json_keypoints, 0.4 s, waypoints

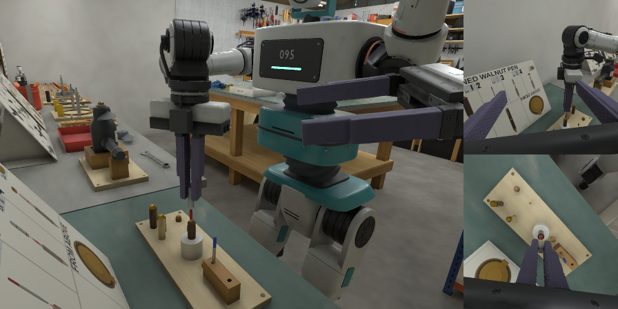R 470 95 150, 0 0 -100, -60 80 0, 11. L 419 300 329, 67 -72 -18, -71 -69 14, 128. Base. Camera 702 522 385, -57 -76 -32, -80 59 4
{"right": {"points": [470.4, 95.5, 269.5, 479.7, 83.0, 149.6, 461.3, 107.4, 149.5]}, "left": {"points": [339.2, 387.1, 350.2, 367.0, 249.3, 339.8, 471.9, 351.6, 318.5]}, "base": [0.0, 0.0, 0.000]}

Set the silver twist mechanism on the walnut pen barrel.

{"right": {"points": [468.6, 93.4, 263.1, 478.7, 83.6, 143.1, 459.9, 103.8, 143.1]}, "left": {"points": [339.4, 387.2, 350.0, 367.2, 249.3, 339.6, 472.1, 351.6, 318.3]}, "base": [-0.2, 0.0, 0.000]}
